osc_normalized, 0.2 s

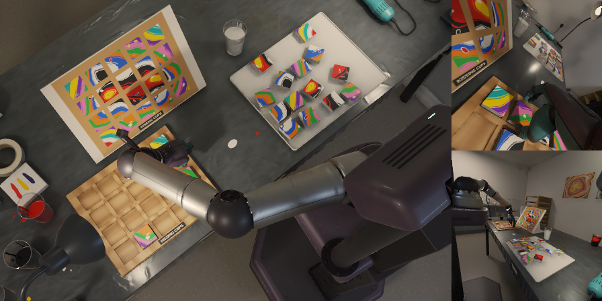R 424 359 40, -1 0 -100, 14 -99 0, 54, tips 17 16 124, 24 85 126, 8 85 125, -10 43 56, -22 42 51. Base. Camera -64 463 1448, 29 -17 -94, -51 -86 0

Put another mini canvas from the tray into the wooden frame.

[0.006, -0.034, 0.084, -0.007, -0.010, 0.001, -0.14, -0.015, -0.020, -0.003, -0.012, -0.001, 0.000, -0.012, -0.001, 0.000, 0.000, 0.000, 0.000, 0.000, 0.000, 0.000, 0.000, 0.000, 0.000]
